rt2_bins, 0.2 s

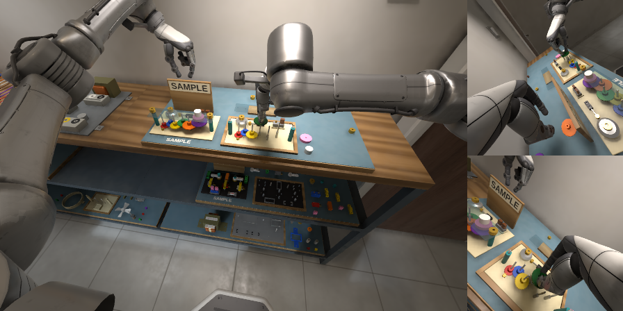R 602 9 966, 0 0 -100, 99 17 0, 0, tips 17 39 134, 17 61 135, 7 49 68, -11 46 60. L 764 292 998, -1 -1 -100, -9 100 -1, 11, tips 15 -31 134, 17 -71 135, 7 -47 80, -11 -43 71. Base. Camera 135 14 1296, 67 11 -74, 16 -99 0

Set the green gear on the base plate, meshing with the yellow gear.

0 128 128 128 128 128 128 255 128 127 128 128 128 128 128 128 128 128 128 128 129 128 98 128 128 127 227 128 128 128 128 128 128 128 128 128 128 128 128 128 128 128
